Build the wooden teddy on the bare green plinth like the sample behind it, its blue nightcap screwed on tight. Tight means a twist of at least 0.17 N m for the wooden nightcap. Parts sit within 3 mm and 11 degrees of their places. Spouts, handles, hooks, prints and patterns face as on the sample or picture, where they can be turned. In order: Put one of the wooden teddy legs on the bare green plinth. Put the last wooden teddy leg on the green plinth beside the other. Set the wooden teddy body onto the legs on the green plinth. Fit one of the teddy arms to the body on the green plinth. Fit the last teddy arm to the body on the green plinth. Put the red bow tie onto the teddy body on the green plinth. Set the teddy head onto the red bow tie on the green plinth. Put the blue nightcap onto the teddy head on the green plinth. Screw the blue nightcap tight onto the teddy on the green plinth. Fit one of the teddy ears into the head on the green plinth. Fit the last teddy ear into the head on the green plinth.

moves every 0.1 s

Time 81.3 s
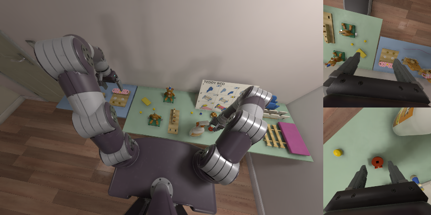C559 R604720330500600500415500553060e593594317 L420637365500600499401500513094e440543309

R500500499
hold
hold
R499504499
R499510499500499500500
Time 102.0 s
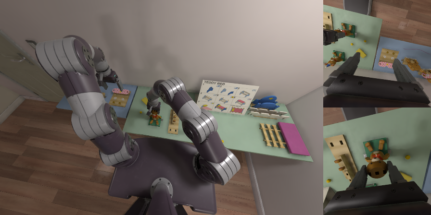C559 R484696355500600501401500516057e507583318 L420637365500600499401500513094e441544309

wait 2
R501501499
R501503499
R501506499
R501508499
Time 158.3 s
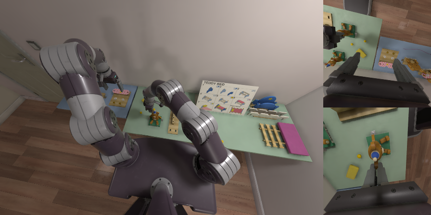C559 R476694356497600499483499401009e505585317 L420639365500600499401500513094e441546309

R501504499
R501503499
hold
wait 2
R501501499
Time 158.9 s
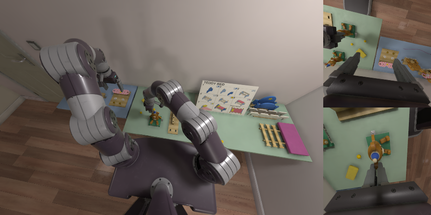C559 R476695356497600499483499401009e505586317 L420639365500600499401500513094e441546309

R501504499
R501507499
R501509499
R501508499
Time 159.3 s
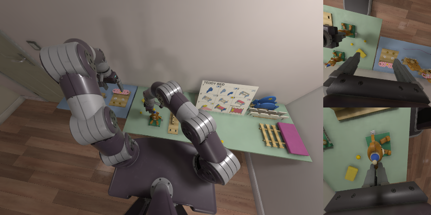C559 R476698356497600499483499401009e505588318 L421639365500600499401500513094e441546309

R501505499
R501504499
R501504499500500501517
hold
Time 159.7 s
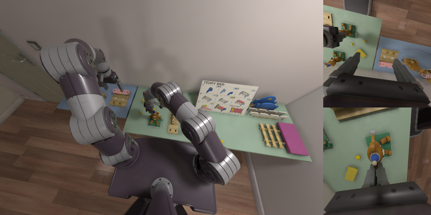C559 R476698357497600500483499401015e504589319 L420639365500600499401500513094e441546309

hold
hold
hold
R499493499
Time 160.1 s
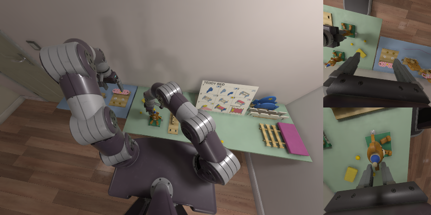C559 R476699356497600500483499401026e505589318 L420639365500600499401500513094e441546308

R497487500500501500500
R495476500500505499500
R496467500500511498500
R505464501500519498500
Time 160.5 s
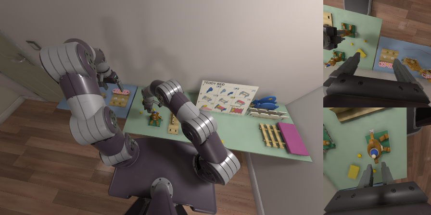C559 R474690357498600500476499403026e505584316 L420639365500600499401500513094e441546308

R518470502500526498524
R533481504500530499500
R544490505499532499500
R550496506499533500500
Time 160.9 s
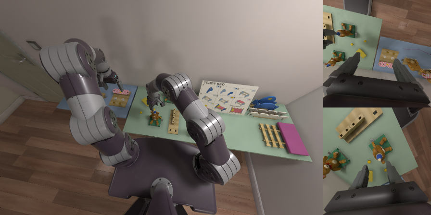C559 R486682359500600500439500421050e512575316 L421639365500600499401500513094e441546309

R552498507500534500500
R552500506500533499500
R552500505500533499500
R550500505500531500500
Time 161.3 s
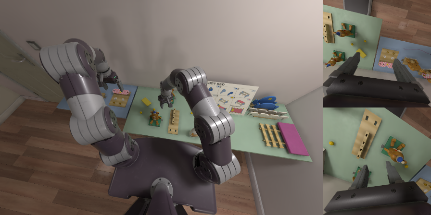C559 R507682361500600500409500459050e523571319 L420639365500600499401500513094e441546309

R546499505500528500500
R535500504500522499500
R523500502500514499500
R511501501500507500500
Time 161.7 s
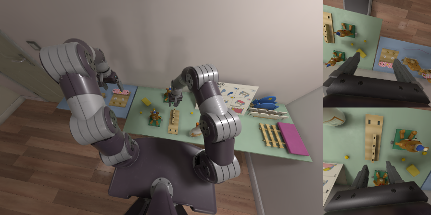C559 R521682363500600500401500490050e531570320 L420639365500600499401500513094e440546308

R504502500500502500500
R501502499
hold
hold
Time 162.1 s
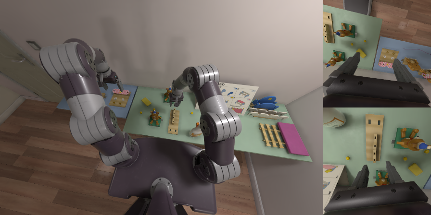C559 R523683363500600500400500492050e532570321 L420639365500600499401500513094e441546308

hold
hold
hold
hold
